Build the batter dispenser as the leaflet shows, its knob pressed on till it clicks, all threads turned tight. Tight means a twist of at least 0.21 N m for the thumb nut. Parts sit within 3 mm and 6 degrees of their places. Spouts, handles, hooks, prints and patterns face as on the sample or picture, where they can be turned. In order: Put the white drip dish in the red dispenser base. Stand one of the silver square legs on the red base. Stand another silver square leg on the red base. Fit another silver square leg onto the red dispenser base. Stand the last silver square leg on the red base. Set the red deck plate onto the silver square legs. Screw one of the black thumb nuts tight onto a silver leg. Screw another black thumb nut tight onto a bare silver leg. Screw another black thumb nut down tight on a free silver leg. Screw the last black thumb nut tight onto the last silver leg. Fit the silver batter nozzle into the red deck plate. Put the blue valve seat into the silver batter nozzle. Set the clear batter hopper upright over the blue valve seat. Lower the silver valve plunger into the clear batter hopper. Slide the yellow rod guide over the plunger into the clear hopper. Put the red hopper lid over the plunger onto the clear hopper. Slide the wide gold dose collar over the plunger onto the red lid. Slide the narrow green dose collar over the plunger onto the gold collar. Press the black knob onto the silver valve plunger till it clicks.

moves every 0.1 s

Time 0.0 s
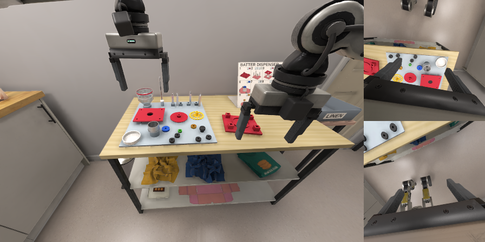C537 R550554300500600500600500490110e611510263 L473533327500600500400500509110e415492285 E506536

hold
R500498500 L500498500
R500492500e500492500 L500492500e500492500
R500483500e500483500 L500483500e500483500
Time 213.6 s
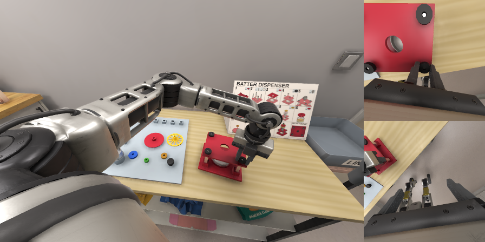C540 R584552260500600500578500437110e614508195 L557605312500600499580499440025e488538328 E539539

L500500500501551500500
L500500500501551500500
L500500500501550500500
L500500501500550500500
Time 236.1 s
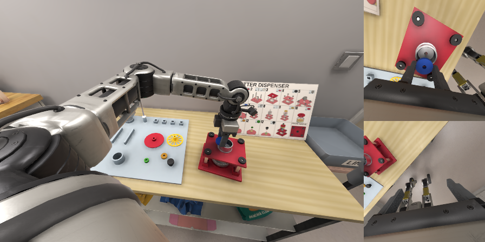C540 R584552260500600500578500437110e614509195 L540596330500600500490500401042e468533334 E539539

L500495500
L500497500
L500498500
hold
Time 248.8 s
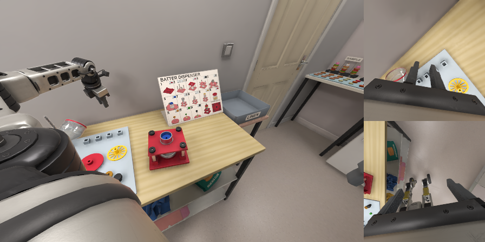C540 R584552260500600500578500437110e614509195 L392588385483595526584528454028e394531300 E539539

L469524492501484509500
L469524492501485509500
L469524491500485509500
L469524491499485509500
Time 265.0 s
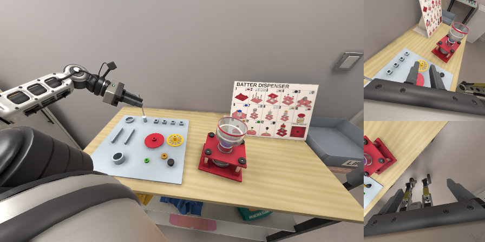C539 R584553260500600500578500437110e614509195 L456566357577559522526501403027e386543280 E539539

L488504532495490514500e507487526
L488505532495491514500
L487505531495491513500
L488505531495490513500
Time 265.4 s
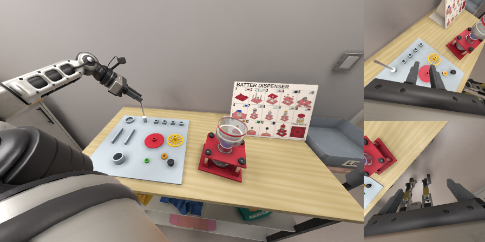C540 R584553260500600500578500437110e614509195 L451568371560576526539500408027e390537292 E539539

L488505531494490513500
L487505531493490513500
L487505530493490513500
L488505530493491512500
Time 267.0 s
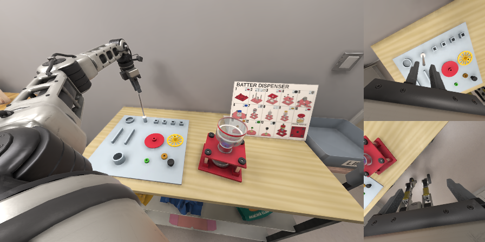C540 R584553260500600500578500437110e615509195 L438575403512599512569500428027e422528326 E539539

hold
hold
hold
L500506500
L500513501
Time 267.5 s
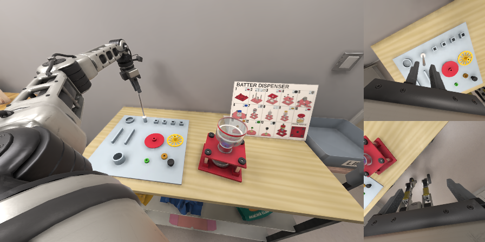C540 R584553260500600500578500437110e614509195 L437575403513598512569500428027e422529326 E539539

L500518501
L500521500
L500521499
L500519500
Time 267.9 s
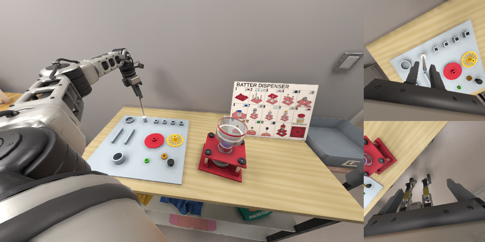C540 R584553260500600500578500437110e615509195 L437584403512599512569500428027e421532325 E539539

L500512500
L500505500
hold
hold
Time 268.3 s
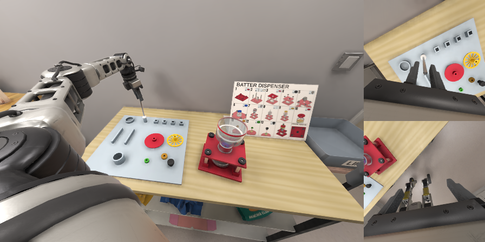C540 R584553260500600500578500437110e615509195 L437588404513598512569500428027e421533325 E539539

L500499500500500500473
hold
L500500500
hold
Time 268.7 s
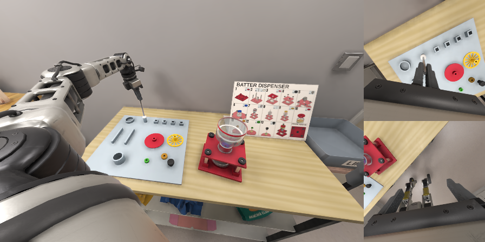C540 R584553260500600500578500437110e615509195 L437588404513598512569500428008e421533325 E539539

L500499500
L500492500
L500484500
L500478500
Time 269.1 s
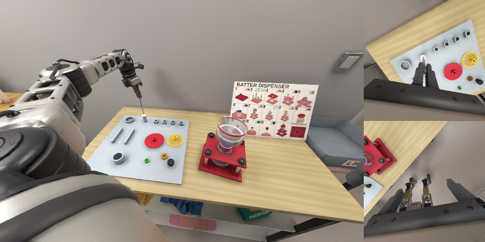C540 R584553260500600500578500437110e615509195 L437583403513598512569500428008e421532325 E539539

L500474500
L501471500
L503469498
L512470492
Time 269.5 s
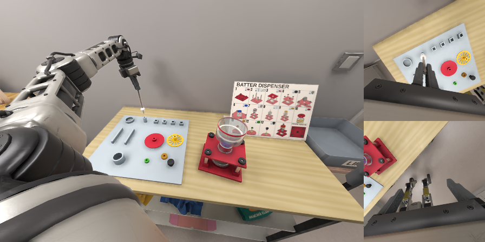C540 R584553260500600500578500437110e615509195 L438570403513598512569500428008e422528326 E539539

L523473484
L533475477
L539477473
L542479472
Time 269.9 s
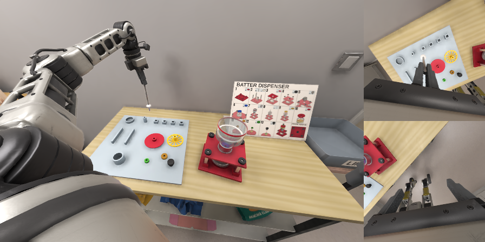C540 R584553260500600500578500437110e615509195 L451560394512598512569501428008e418526323 E539539

L542481471e499493498
L543481471
L543482471
L543482471
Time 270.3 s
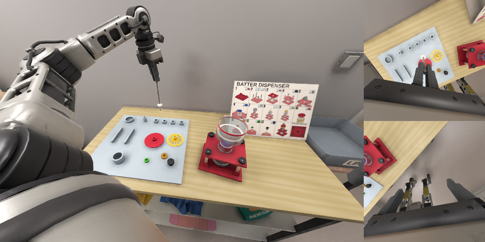C540 R584552260500600500578500437110e614508195 L472550380512598512569500428008e419523323 E539539

L543483471
L543482471
L542482471
L542482471
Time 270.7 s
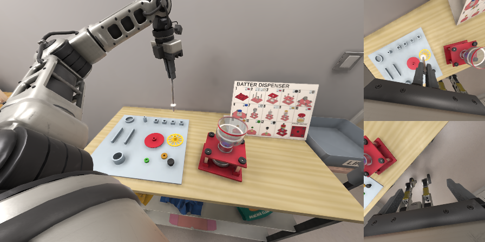C540 R584552260500600500578500437110e614509195 L489544368512598512569500428008e427519327 E539539

L543482471
L543482471e527483506
L542482471
L542482472
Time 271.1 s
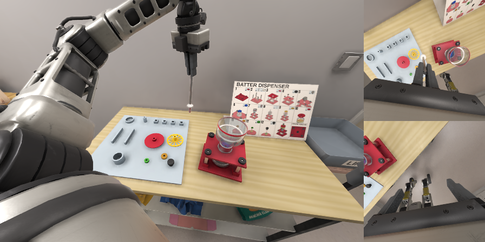C540 R584553260500600500578500437110e614509195 L510535354512599512569500428008e439512329 E539539

L543482472
L543482471e534475496
L542483471500499500500e534474493
L542483471e537480492
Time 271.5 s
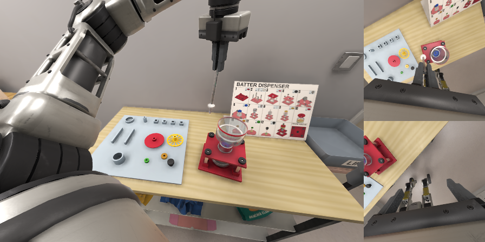C539 R584553260500600500578500437110e614509195 L529527341512599512570500429008e455503328 E539539

L542484472
L539487474
L533491477
L520501486
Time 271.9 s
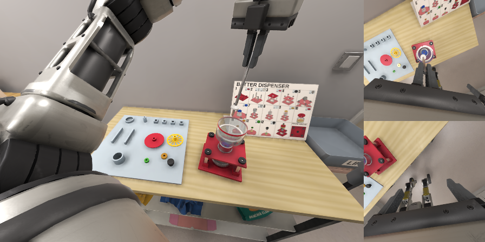C539 R584552260500600500578500437110e614509195 L545522330512599512570500429008e471497324 E539539

L508512495
L502527499
L500539500
L499544500
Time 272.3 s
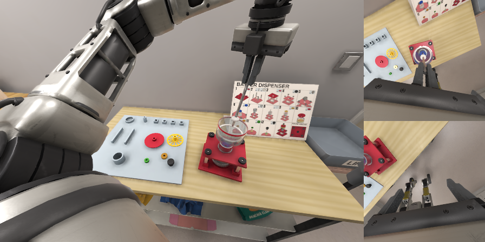C540 R584552260500600500578500437110e614509195 L546536330512598512570500429008e471501326 E539539

L499544500
L500544500
L500541500
L500528500
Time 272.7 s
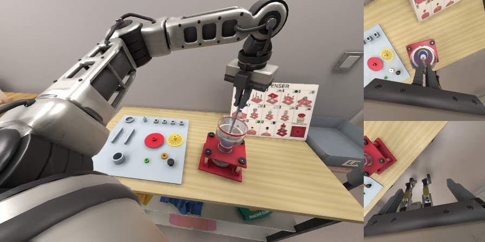C540 R584552260500600500578500437110e614509195 L546554330512599512570500429008e469510330 E539539

L500515500
L500506500e499499500
L500503500
hold
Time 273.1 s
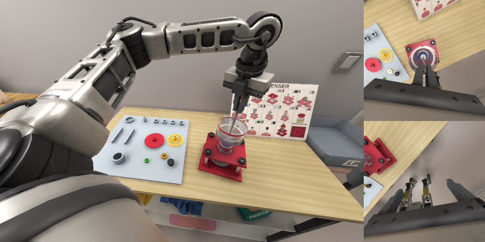C540 R584552260500600500578500437110e614509195 L546557330512599512570500429008e468511331 E539539

hold
L500500500
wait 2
L499504500
L499509500
L499509500
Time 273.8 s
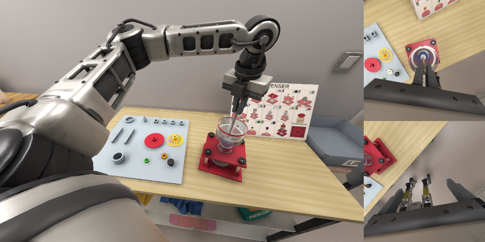C540 R584553260500600500578500437110e614509195 L546560330512599512570500429008e468512331 E539539

L500507499
L500508500
L500511500
L500515500
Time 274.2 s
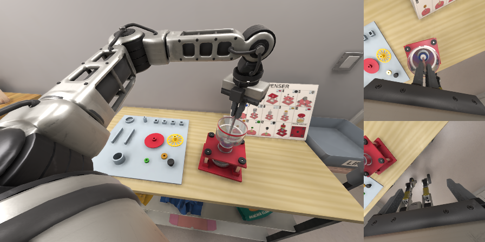C540 R584552260500600500578500437110e614509195 L546564330512599512570500429008e468514332 E539539

L500517500
L500514500
L500509500
L500504500
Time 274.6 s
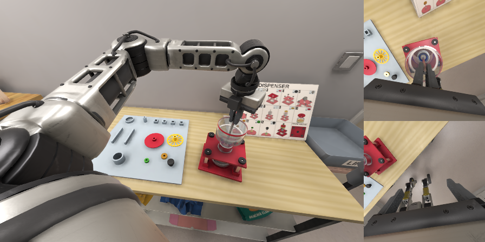C540 R584552260500600500578500437110e614509195 L546570330512599512570500429008e468517332 E539539

L500501500
hold
hold
L500501500500500500520
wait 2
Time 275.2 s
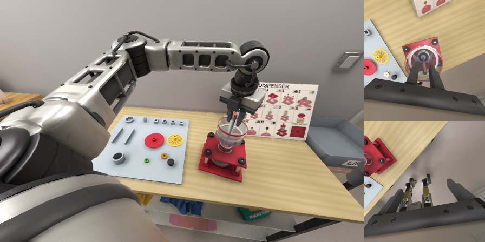C540 R584553260500600500578500437110e614509195 L546570330512599512570500429028e468517332 E539539

hold
L500496500
L500488500
L500479500
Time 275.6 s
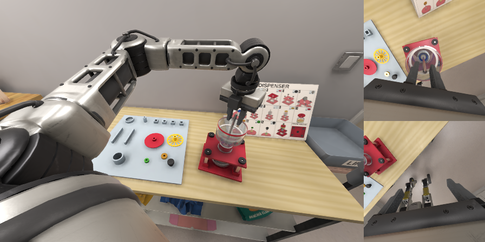C540 R584552260500600500578500437110e614509195 L546568330512598512570500429028e468516332 E539539

L500473500
L496470502500502500505
L490471505499505501500
L480482511499508502500
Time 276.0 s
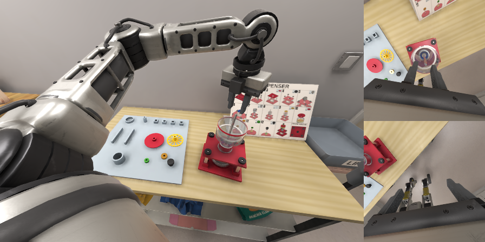C539 R584553260500600500578500437110e614509195 L544555331512599511567500426033e466512331 E539539

L471500517498513502500
L464515520498516502500
L462525521498517503500
L463530520498516503500e467515501
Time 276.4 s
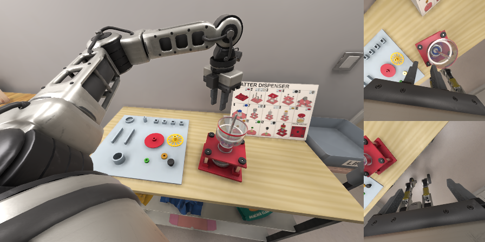C540 R584552260500600500578500437110e615509195 L529560339511599506549500413033e452517333 E539539

L465533519499516503500
L466534519499516503500
L466535519499515503500
L467535519500514503500
